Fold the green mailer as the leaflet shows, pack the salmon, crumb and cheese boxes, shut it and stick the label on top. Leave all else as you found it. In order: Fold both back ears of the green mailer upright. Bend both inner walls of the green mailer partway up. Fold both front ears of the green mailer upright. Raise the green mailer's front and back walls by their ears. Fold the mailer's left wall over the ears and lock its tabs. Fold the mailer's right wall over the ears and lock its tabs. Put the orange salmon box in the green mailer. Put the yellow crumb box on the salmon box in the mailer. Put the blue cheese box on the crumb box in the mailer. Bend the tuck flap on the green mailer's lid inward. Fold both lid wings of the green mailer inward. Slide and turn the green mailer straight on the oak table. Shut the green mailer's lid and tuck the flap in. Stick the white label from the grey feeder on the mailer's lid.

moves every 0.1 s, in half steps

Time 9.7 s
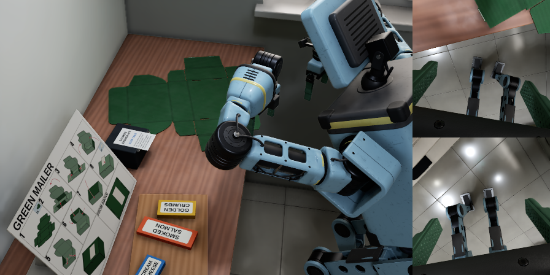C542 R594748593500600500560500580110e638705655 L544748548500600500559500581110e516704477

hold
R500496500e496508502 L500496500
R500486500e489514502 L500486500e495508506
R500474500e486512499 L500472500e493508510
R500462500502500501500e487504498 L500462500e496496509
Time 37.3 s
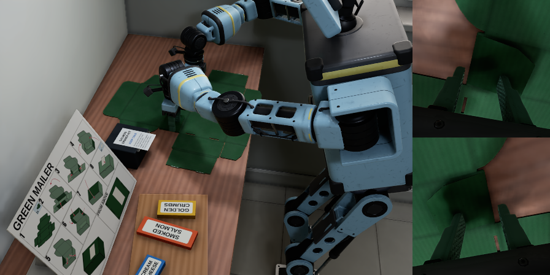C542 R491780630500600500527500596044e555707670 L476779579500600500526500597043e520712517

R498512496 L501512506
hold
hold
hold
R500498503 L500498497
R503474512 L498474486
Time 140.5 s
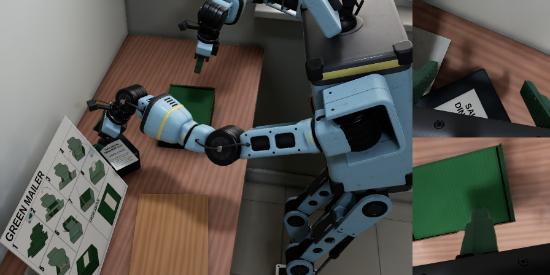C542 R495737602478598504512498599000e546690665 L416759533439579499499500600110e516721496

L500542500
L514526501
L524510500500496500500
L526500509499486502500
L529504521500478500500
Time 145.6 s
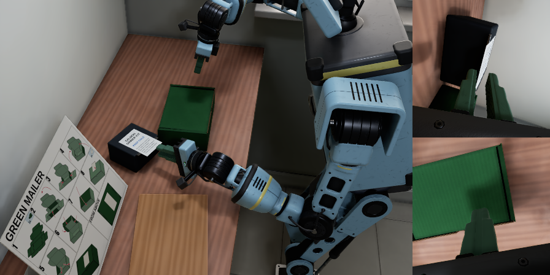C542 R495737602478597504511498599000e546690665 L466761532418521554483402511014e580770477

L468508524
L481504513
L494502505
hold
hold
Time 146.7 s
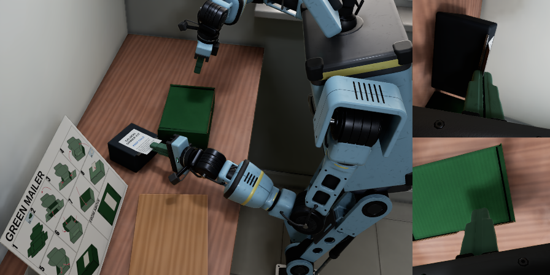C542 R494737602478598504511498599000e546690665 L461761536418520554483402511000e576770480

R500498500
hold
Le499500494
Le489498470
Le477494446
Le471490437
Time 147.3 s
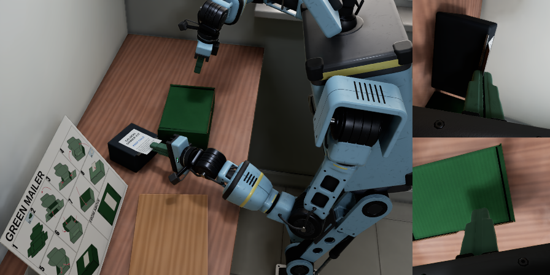C542 R495737602478598504511498599000e546690665 L461761536418520554483402511000e573769474

L500504497e470486436
Le469482441
Le468480442
Le465478445
L500504497498500499500e464474447
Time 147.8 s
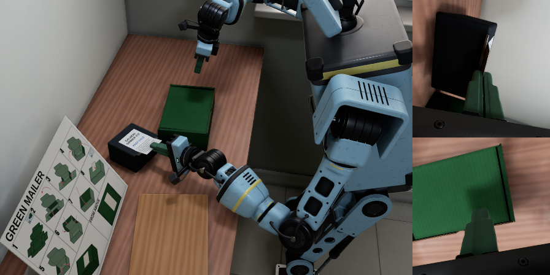C542 R495737602478598504511498599000e546690665 L461761536418520554483402511000e565765459

Le464472451
Le462470453
Le462468457
Le462466460
Le461464465
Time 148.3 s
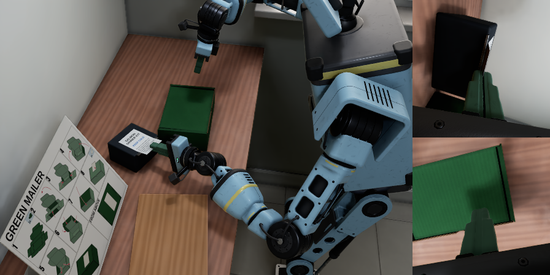C542 R494737602478597504511498599000e546689665 L461761536418520554483402511000e556757448

Le460462466
Le458458470
Le458456472
R500500500500500500526 Le456454476
R495502496 L506502495e466458475
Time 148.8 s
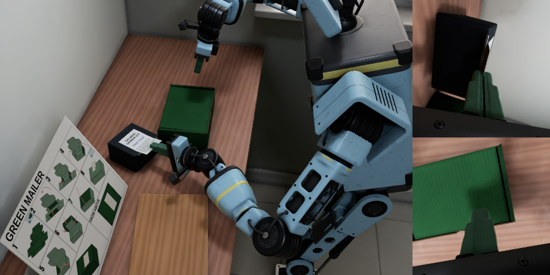C542 R494737602478597504511498599000e546689665 L461761535418520554483402511000e546747440

R489504495500500497500 L517498487e489472475
R483504493 L530494479e508484471
R480506490500500497500 L536488477e517490470
R477508491498502496500 L539484476e521490468
R474508488499500494500 L542480473e523486465
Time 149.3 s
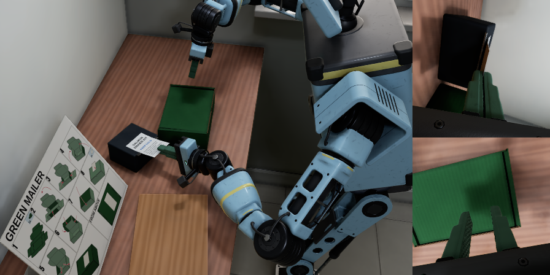C542 R490738600481598504512499599026e542690662 L469759530418521554483402511000e547742432

R474508488499500494500 L545474471e524482460
R474508488499500494500 L547468470500498500500e524480460
R473508490498500496500 L549464474e521478464
R473508490498500496500 L551458480500498500500
R474510488499500494500 L546462511500494500500
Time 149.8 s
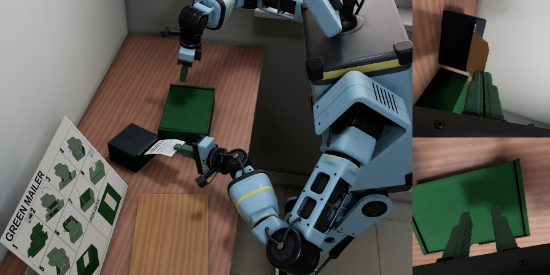C542 R482741597486599503512499599026e537691656 L482750523418521553482402511000e553736422

R474508488499502494500 L533478556500486500500
R475508490498500496500 L523492591500482500500e466572606
R476506492498500496500 L519496600500482500500e466572626
R480504493 L516496601500482500500e476564636
R483504493500500497500 L517498599500482500500e487554641
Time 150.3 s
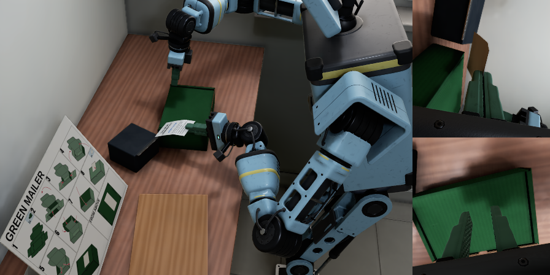C542 R476743594490600502512500599026e533692650 L489747544411521540481402508000e547752448

R489502495 L517496599500482500500e494540641
L517498599500480500500e503528640
L517496599500480500500e506516638
R500500500 L519498600500482500500e512506634
L519498597500482500500e517496631
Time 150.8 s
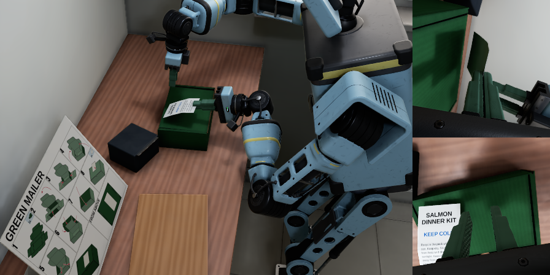C542 R475743594491600502512500599026e532692649 L493746571405521523480402505000e548759486

L519496597500482500500e519484627
L514508579500486500500e520482598
L511526553500492500500e511486557
L505528524500496500500e499490522
L501514506
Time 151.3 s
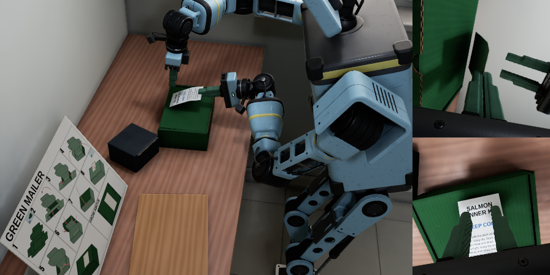C542 R475743594491600501512500599026e532692649 L496749589403520512480402503000e551755507

hold
hold
L500502500
L498514503e493496500
R500504500 L499524504e492496501
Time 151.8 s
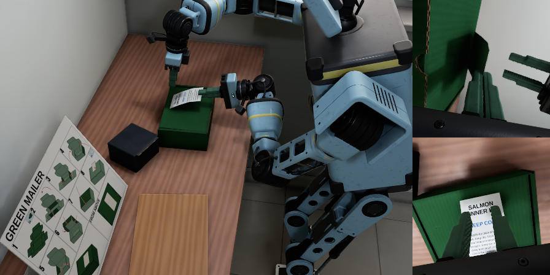C542 R475743594491600501512500599026e532692649 L496751589403521512480402503000e550755507

R502524501 L500528503
R504544501 L504530501
R504552501 L507528500
R504552501 L508524499
R504552501e505518504 L506516499
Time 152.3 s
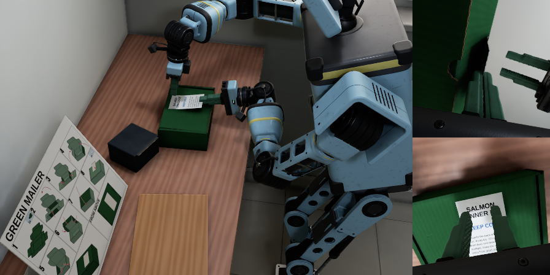C542 R476752594491600501512500599026e533697649 L497757589403520512480402503000e552756506

R504548501
R502536501
R502528501
R500520500
R500518500
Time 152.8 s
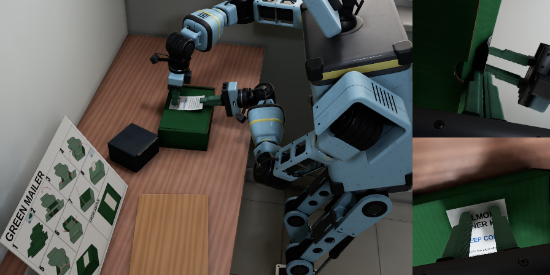C542 R476762594491600502512500599026e534701649 L498759589403520512480402503000e552756506

R500518500
hold
hold
L502500501501500498512
hold
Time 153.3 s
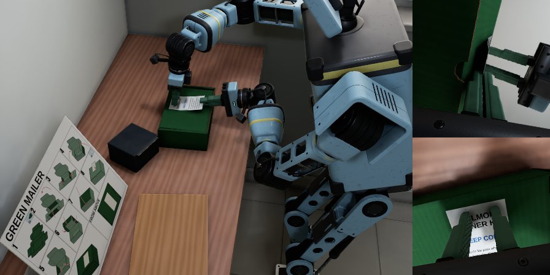C542 R476763594491600502512499599026e533701649 L498759589403521512479402502008e552756506

hold
L502504501498500499500
hold
hold
L504502501
L520500497
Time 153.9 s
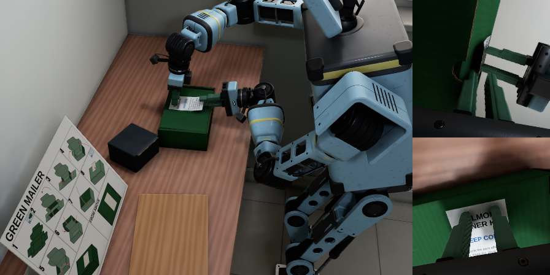C542 R476763594491600502512499599026e533701649 L498758589403520512480402502011e552756507

L537498493
L539494476e528520481
R500512500 L532486456e533528465
R502498501 L522484432e538534444
R507484500 L512482415e528530427
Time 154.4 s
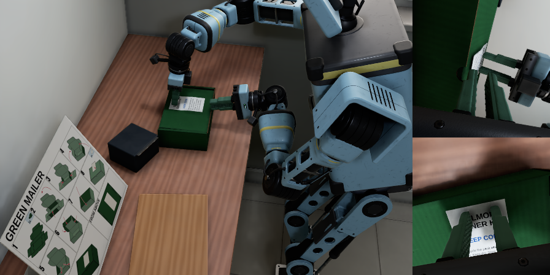C542 R477763594491600502512499599026e533701649 L506756582403521512479402502012e559762499

R525480496 L506478406e511520419
R544488494 L508478407e503512418
R544506494 L508482407e503508418
R532514496 L507480409e503502418
R517522497 L506484416e503498424
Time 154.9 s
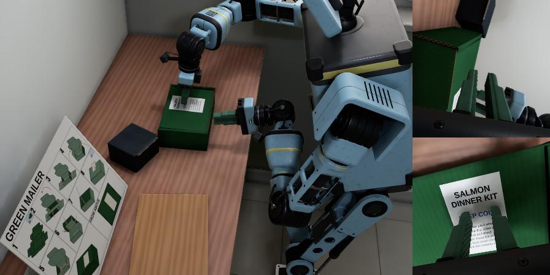C542 R485761593491600502512500599026e536701653 L509750555403521512479402503012e561766476

R506522499 L506486430e502496435
R500516500 L503492458
R500510500
R502496501
R510482500
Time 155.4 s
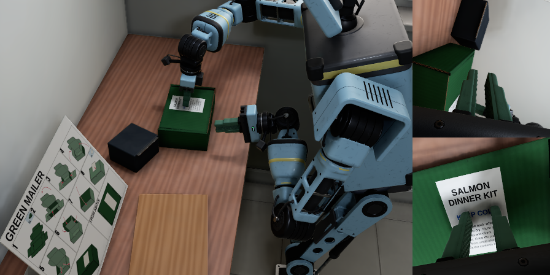C542 R486763593491600502512499599026e537701653 L510748545403521512479402503012e562765467

R527478497
R544490494
R542506496
R531516498
R516522499
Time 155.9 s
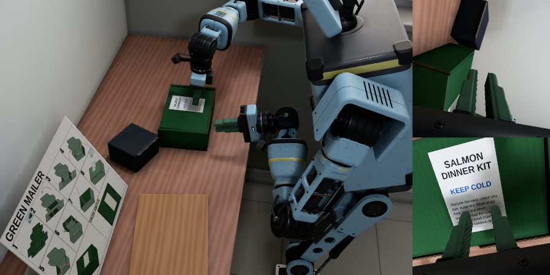C542 R495761592491600501512500599026e539701657 L510748545403521512479402503012e562765468

R506524499
R500516500
R500506500
R500476500e496482502
R501446498e496468505
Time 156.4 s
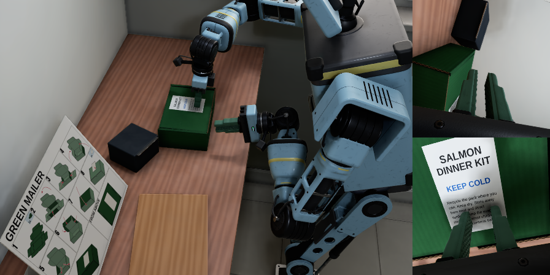C542 R496762592491600502512499599026e539701657 L510748545403521512479402503012e562765468

R500450500
R501480498
hold
hold
hold
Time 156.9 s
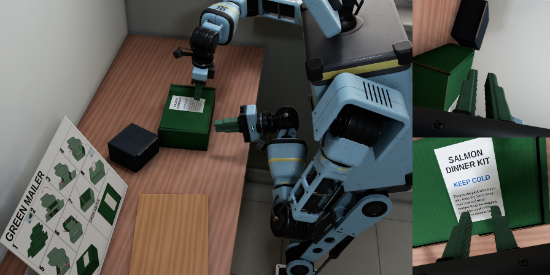C542 R495755592491600501512500599026e539698657 L510748545403521512479402503012e562765468

R500500500
R505492516500500503540 L501498496500500500540
R516480546501500508540 L500494490500500500540
R525468572502500511536 L501488486500500500540
R531464584501500513500 L501486481500500500535
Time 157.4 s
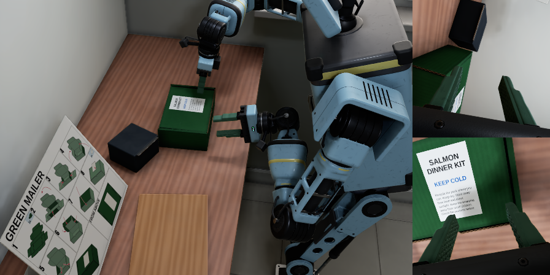C542 R499750603485599502512500599069e546696665 L510746543403521512479402502056e562765466

R531462587501500516500 L501486478
R531460587503500517500 L499484477
R531460587502500514500e593474552 L501482478
R531460587502500514500e599474547 L501484478
R529462583502502514500 L500488483
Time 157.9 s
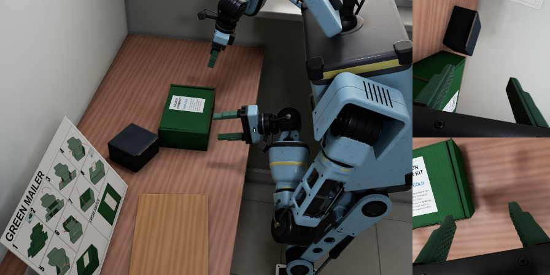C542 R508739626471596503512500599070e571690681 L510742537403521512479402502069e562764462

R528466574503502512500 L499490484
R520476554501500508500 L499490487e509504494
R510490524
L500500500
hold
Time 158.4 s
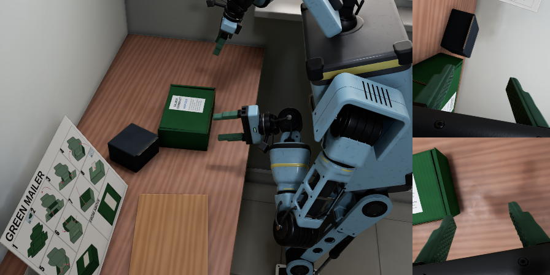C542 R511735635466594504512500599070e586688686 L510740535403521512479402502069e563764460

hold
R500500500
hold
hold
hold
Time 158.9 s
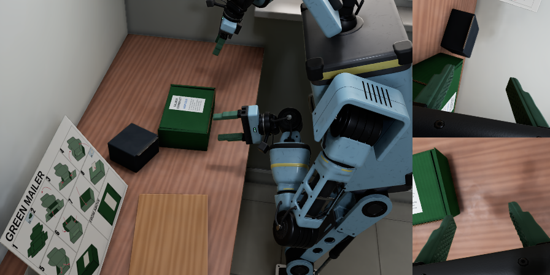C542 R511735635466594504512500599070e586688686 L510740535403521512479402502069e563764460

hold
hold
hold
hold
hold
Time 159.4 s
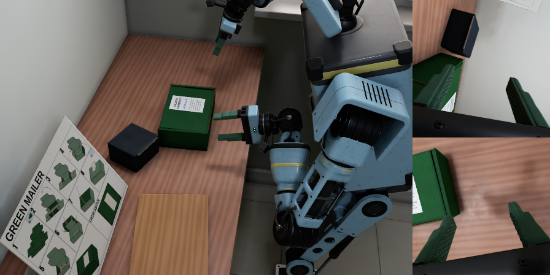C542 R511735635466594504512500599070e586688686 L510740535403521512479402502069e563764460

done
